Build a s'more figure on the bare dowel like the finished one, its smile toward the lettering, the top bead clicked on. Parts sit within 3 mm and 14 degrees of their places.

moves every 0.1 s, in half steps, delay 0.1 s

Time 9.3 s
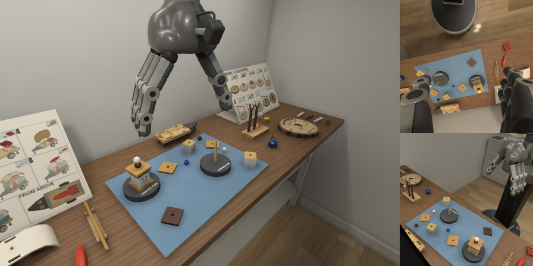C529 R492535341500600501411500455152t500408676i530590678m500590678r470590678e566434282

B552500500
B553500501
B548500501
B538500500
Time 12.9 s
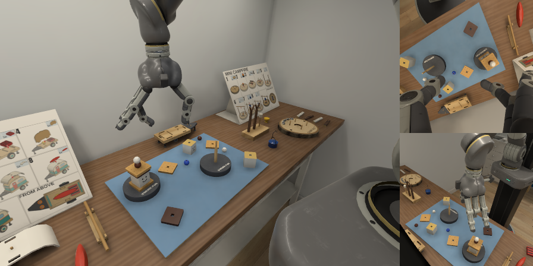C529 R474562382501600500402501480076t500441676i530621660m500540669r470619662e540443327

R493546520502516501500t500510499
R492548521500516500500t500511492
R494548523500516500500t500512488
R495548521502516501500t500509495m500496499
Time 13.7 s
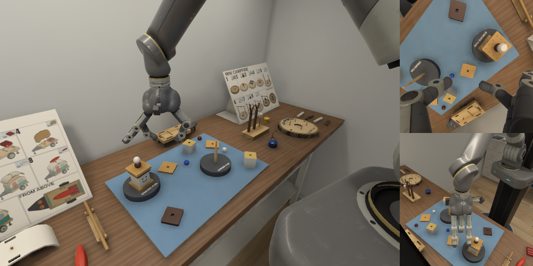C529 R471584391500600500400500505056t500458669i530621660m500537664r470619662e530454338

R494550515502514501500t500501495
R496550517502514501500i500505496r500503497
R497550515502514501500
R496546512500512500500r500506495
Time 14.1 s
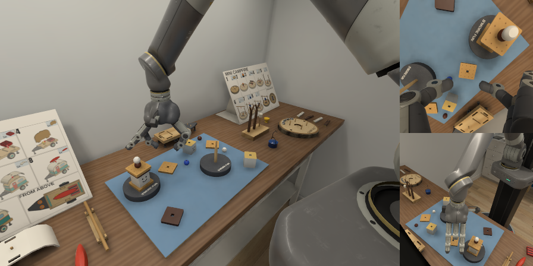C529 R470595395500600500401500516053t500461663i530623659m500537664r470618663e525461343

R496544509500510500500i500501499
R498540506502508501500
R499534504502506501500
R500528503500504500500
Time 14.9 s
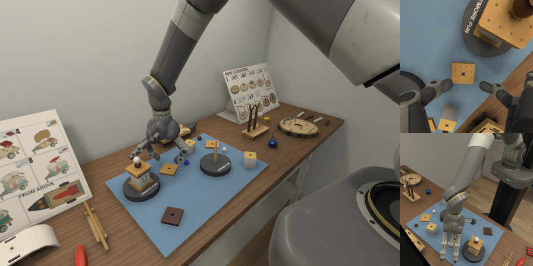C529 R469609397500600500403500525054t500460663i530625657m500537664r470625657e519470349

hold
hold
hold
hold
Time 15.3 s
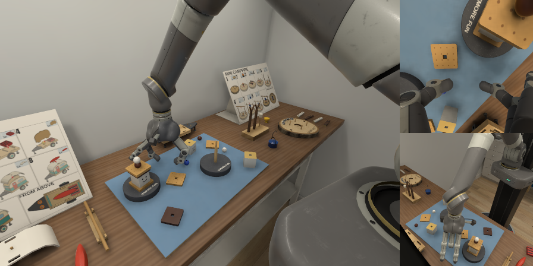C529 R469610397500600500403500525054t500460663i530625657m500537664r470625657e519471349

R503478500498494499500
R503456500497486500500
R501436498496470502500
R505428493492452501500
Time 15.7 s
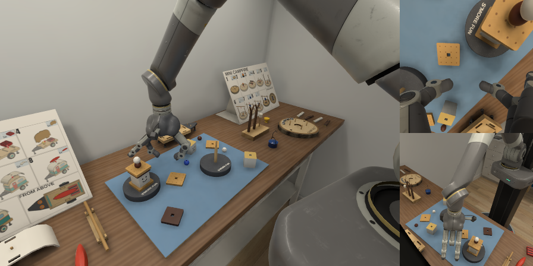C529 R469604397500600499402500517054t500460663i530625657m500537664r470625657e521468348

R510422490489438502500
R513422485487430501500
R519426477487426498500
R524438466488426496500
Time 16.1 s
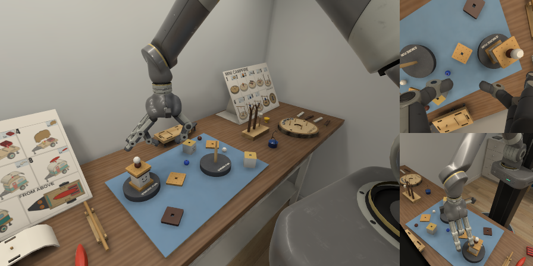C529 R472587394501600492405498469054t500460663i530625657m500537664r470625657e531461348

R532466454486426495500
R536498449487426494500
R528538456490426490500
R519566469491428489500
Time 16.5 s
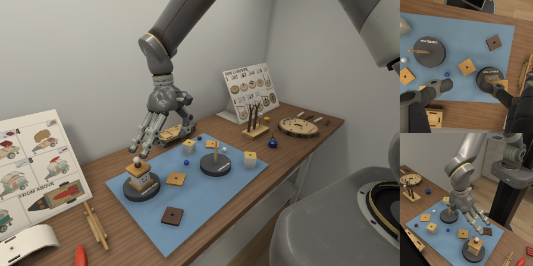C529 R479582384511599487437496423054t500460663i530625657m500537664r470625657e536456346

R510578483493436490500
R504578491494448491500
R501572496496468495500
R500566497500484497500
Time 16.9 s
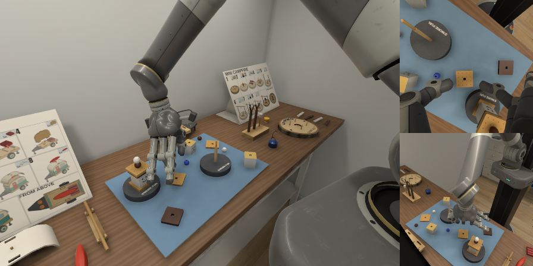C529 R481599380524597489476495403054t500460663i530625657m500537664r470625657e530465351

R501554498500494500500
R500538500
R502520501
hold
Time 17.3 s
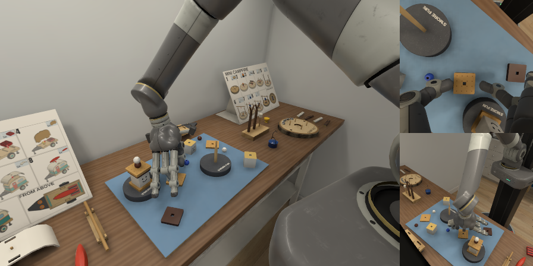C529 R481609380525596490480494402054t500460663i530625657m500537664r470625657e526472355

R500498500
hold
hold
hold
R500512500
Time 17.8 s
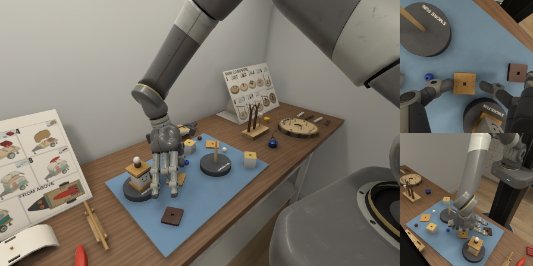C529 R481609380524596490480495402054t500460663i530625657m500537664r470625657e526472355

R502522501
R500528503
R499530502t500502498m500499498
R500524500t500503499i500498501m500496499r500499501
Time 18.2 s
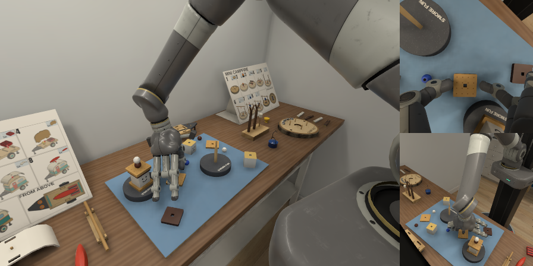C529 R481613381524596490480495402054t500460663i530625657m500537664r470625657e525475357

R501516498t500501498i500499500m500499498r500500499
R501508498t500501500i500499500m500497500r500499500
Rt500500499i500502499m500501499r500501499
R498500499r500505496
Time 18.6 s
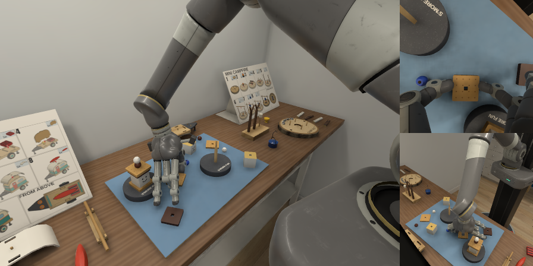C529 R481617381524596490480495402050t500462661i530623658m500535663r470622660e523477358

Rt500499501m500498498r500504496
Rm500496498r500503497
hold
Rt500501499m500501500
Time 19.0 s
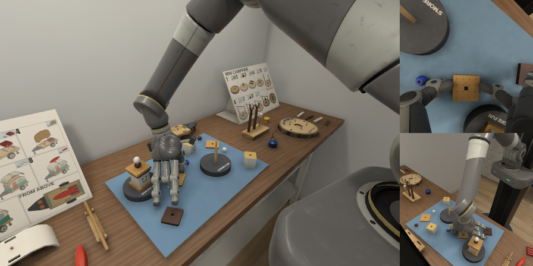C529 R481617381524596490480495402050t500461661i530625657m500535662r470624658e523478358

Rt500504498i500499501m500498500r500498502
Rt500506497i500495504m500495498r500493506
Ri500491508m500494498
R500494500m500493498r500492506
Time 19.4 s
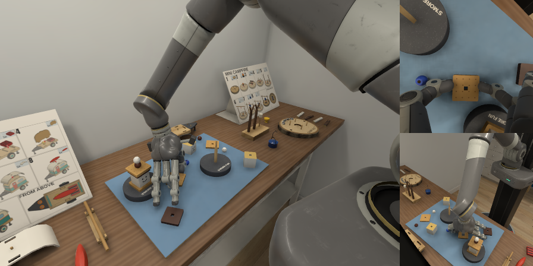C529 R481617381524596490480495402048t500463660i530623659m500534661r470623659e523477358

R500488500i500492506m500493497r500492506
R500480500i500492506r500492506
R502476501i500492506r500492505
R502472501i500492505r500492505
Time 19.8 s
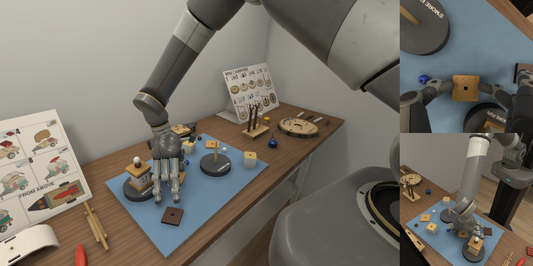C529 R481615381524596490480495402048t500463660i530613667m500534661r470613666e524476357

R500470500i500496503r500492505
R500480500r500492505
Ri500498501r500492505
Ri500501500r500494503
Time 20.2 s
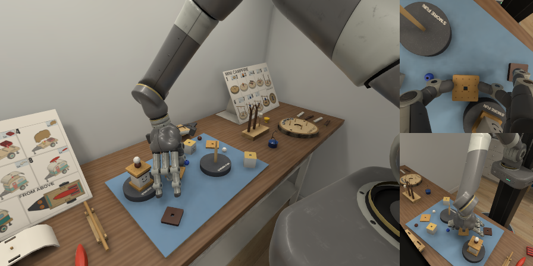C529 R481609381524597490480495402048t500462660i530607671m500533661r470604672e526472355

hold
R503496500
R515484506500506500500r500497501
R531466515500512500500
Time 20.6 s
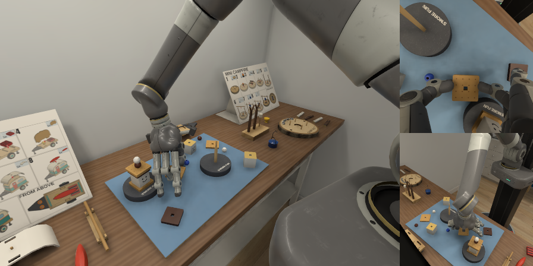C529 R481609381524596490480495402048t500462660i530606672m500533661r470598675e526472355

R549448525501522498500
R561438528501532498500
R570430532501538498500
R575428536501542498500
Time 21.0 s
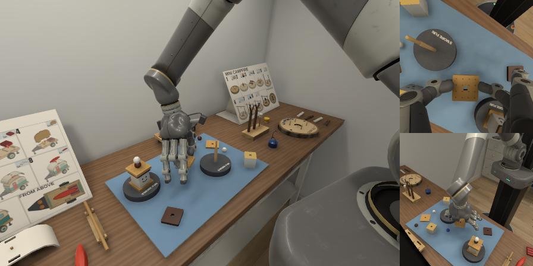C529 R491599385523597487465496407048t500462660i530607671m500533661r470595676e534464354

R578428538501544498500
R579436537500542497500
R573462535498534499500
R560492530500526500500
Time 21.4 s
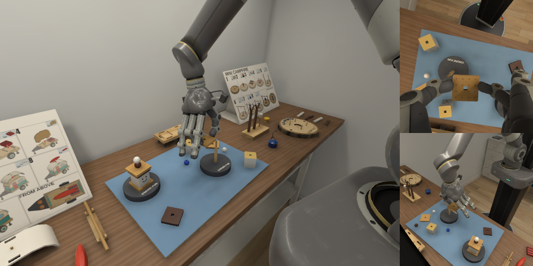C529 R505585392519597482440497420048t500462660i530607671m500533661r470595676e547455349

R534518517501516498500
R511530505
R500522500
hold
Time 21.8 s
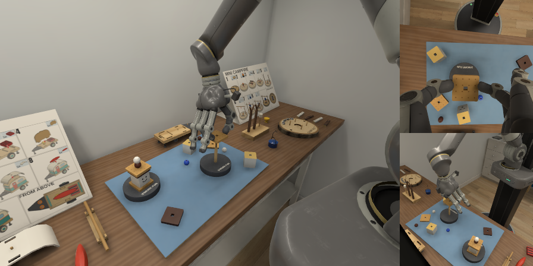C529 R516585397516597479427497432048t500462660i530607671m500533661r470595676e551455351

R500500500500500500500
hold
hold
R500502500
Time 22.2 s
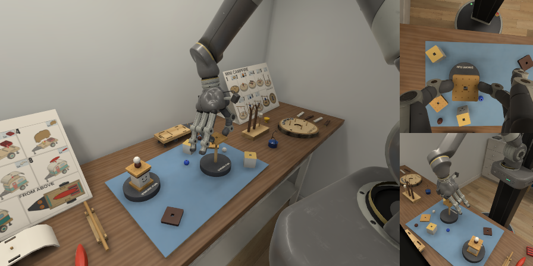C529 R516586397516596479427497432048t500462660i530607671m500533661r470595676e550456352

R502506501
R502510501
R502514501
R500520500
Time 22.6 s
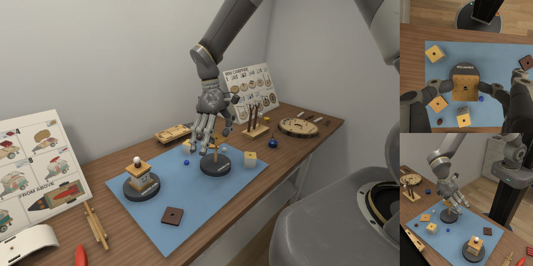C529 R516587397516596479427497432048t500462660i530607671m500533661r470595676e550456352

R500524500
R500530500
R500534500
R500538500
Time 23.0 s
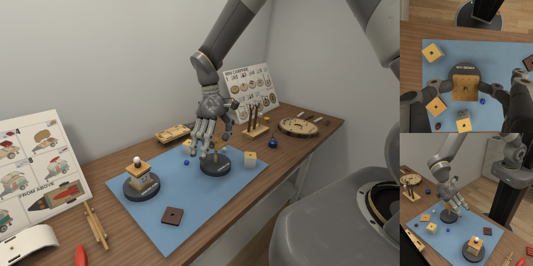C529 R516593398516596479427497432048t500462660i530607671m500533661r470595676e549459355

R500542500
R500542500
R500540500
R500536500
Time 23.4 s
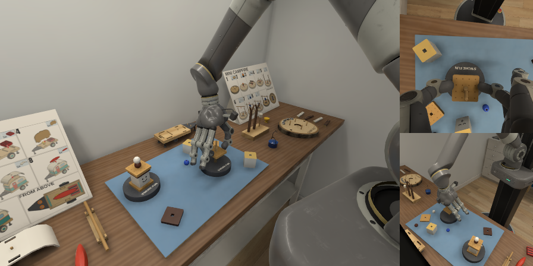C529 R516602398516596479427497432048t500462660i530607671m500533661r470595676e548464359

R500532500
R500526500
R500520500
R500516500
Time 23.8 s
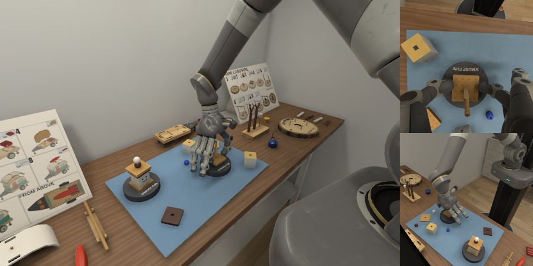C529 R516609398516596479427497432048t500462660i530607671m500533661r470595676e546468362

R501512498t500503499i500501499m500495498
Rt500501500i500501500m500498500
Rt500499501m500501500
Rt500498504i500501499m500502501
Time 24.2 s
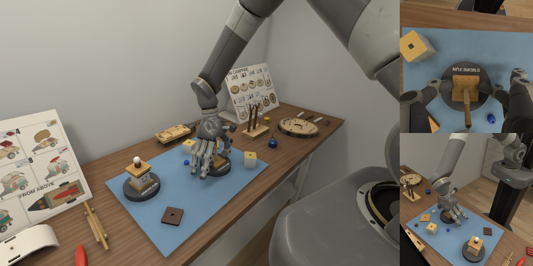C529 R516612398516596479427497432048t500462660i530605672m500533661r470595676e546470363

Rt500497505m500504503
Rt500495508i500499501m500505506
Rt500492509i500509494m500507509r500514492
Rt500493507i500513491r500520489
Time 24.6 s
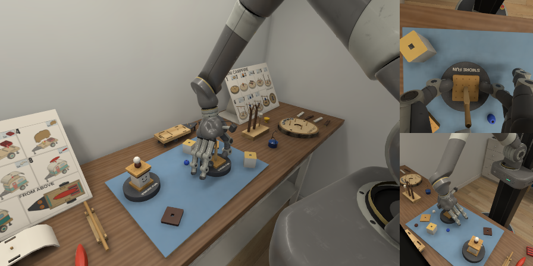C529 R516612398516597479427498432053t500461664i530607671m500537664r470595676e546469363

Rt500492505i500509494r500522486
Rt500496501i500506495m500500501r500517488
Rt500495499i500505495r500511491
Rt500497498i500508493
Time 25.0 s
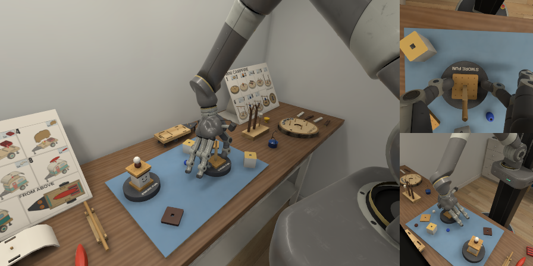C529 R516610398516597480427498432057t500462668i530616664m500542671r470617663e545469362

Rt500495499
Rr500502498
hold
Ri500501499
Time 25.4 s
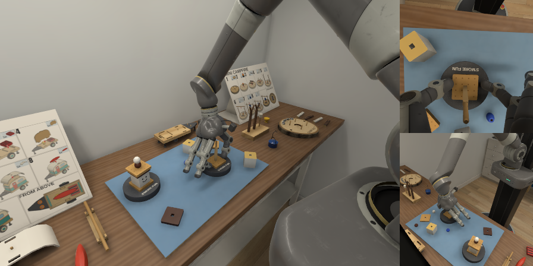C529 R516611397516597480427498432058t500461665i530624658m500542670r470624658e546469362

Rt500497502m500499501
R503504500t500499500m500495494
R503486500t500498501m500494493
R502464501500504500500m500495492
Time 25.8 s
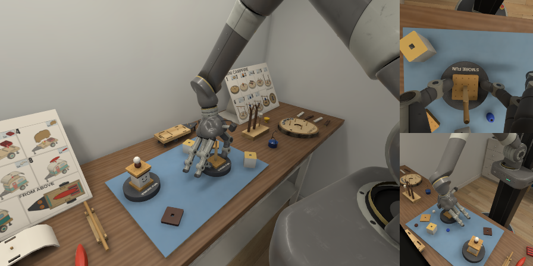C529 R516611397516597479427497432055t500460665i530624657m500539668r470625657e546469363

R502438501502518501500t500501499m500499501r500500501
R505422503503534502500t500504497i500495504m500496501r500496504
R512412514507552505500t500503494i500501500m500499498r500500501
R522408525509564504500t500501500i500500501m500497497r500499501
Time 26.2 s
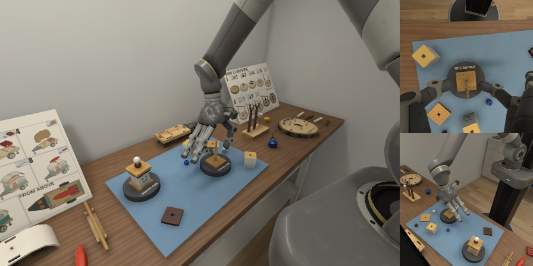C529 R517596398511597479416498446050t500462663i530623658m500535665r470623658e550461357

R534418539509568501500t500501502i500496503m500496497r500498502
R543436550509570501500t500500499i500501499m500501499r500501499
R548460563510572500500t500500499i500500499m500500499r500502498
R554480570511572498500t500502498i500503498m500498498r500500499
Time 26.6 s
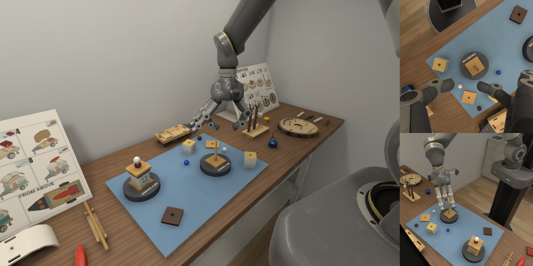C529 R524580408499599485400498497046t500463661i530619662m500533662r470622660e557451348

R554504570510572497500t500499498i500505496m500502500r500503497e500508510
R554522570511572495500r500505496
R551542566509570494500t500499499r500505496
R548554561509566494500i500502498r500505496
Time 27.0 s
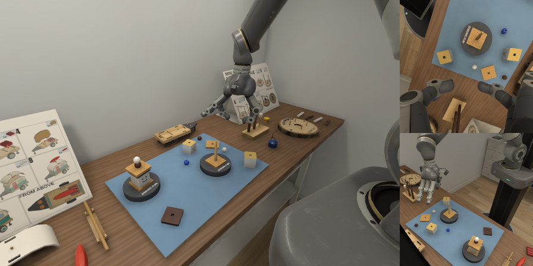C529 R536582424496600494414499550048t500463659i530623659m500534661r470623659e558453350

R537564548507556493500r500501499
R525564535507544493500i500502498
R512554518505528496500i500503497
R505538506502516497500
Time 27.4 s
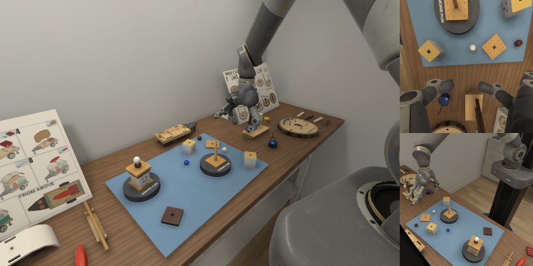C529 R543595433499600499440500580049t500463659i530622659m500535661r470625657e554461358

R502520501501508498500
R498506499
hold
hold
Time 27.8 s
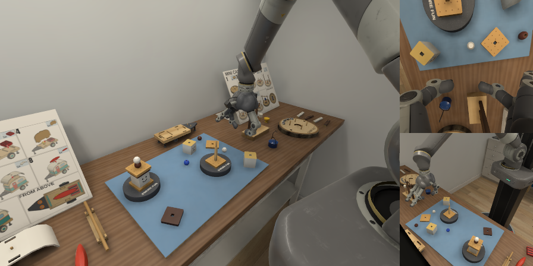C529 R544599434500600500445500583049t500463659i530622659m500535661r470625657e553464360

R502498480501510498500
R504494459501522498500
R508490437500538500500
R510492424500552500500
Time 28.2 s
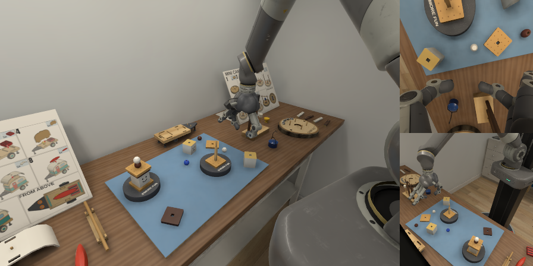C529 R545598428500600500455500589049t500463659i530622659m500535661r470625657e552461358

R514494414500562500500
R514498412500566500500
R511512422497556500500
R508524440497542500500
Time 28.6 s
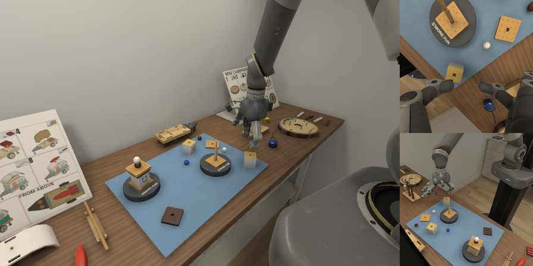C529 R547597411500600501496499600049t500463659i530622659m500535661r470625657e549452347

R504530466498526499500
R501530488i500504496
R500518500500502500500
hold
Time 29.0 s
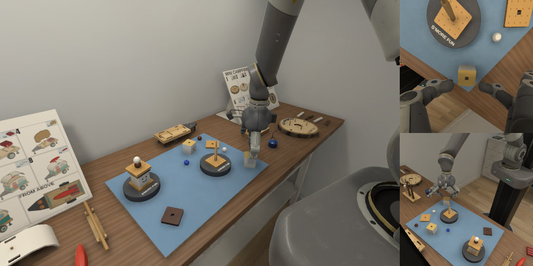C529 R548603403500600500517500599049t500463659i530622659m500535661r470625657e547452346

hold
R500500500
R500502500
R500510500
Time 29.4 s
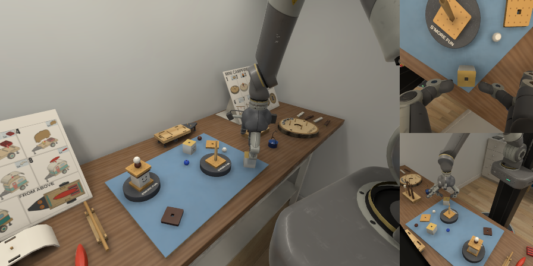C529 R548604403500600500518500598049t500463659i530622659m500535661r470625657e547453347

R501520498
R500526500
R500528500
R500526500
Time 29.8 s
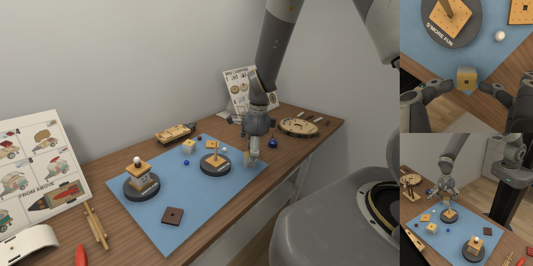C529 R548608403500600500518500598049t500463659i530622659m500535661r470625657e547455349

R498524499t500503499i500502498m500497499
R500520500t500502499r500499501
R500514500t500503499r500500499
R500506500t500502498m500496498r500499501
